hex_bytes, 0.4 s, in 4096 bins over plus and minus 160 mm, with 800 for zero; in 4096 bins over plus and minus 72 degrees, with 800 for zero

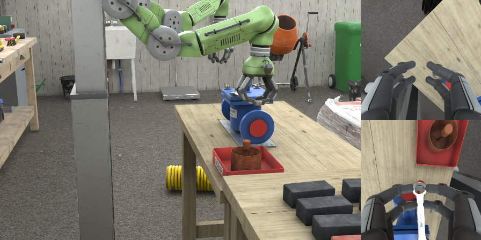R 229 349 1462, -6 100 -1, -97 -7 -24, 18, tips 19 -19 131, 18 16 129, -18 11 130, -18 -15 129. L 165 296 2063, 0 100 0, 83 0 -56, 22, tips 18 19 147, 18 -19 147, -18 -19 146, -18 19 146. Base. Camera 1315, 0 26 96, 100 1 0

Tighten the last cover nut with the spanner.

7AFA6B82A8027D59D0F8E800800800800800800800800800800800800800800800800800800D51800800800800800800800800800800800800800800800
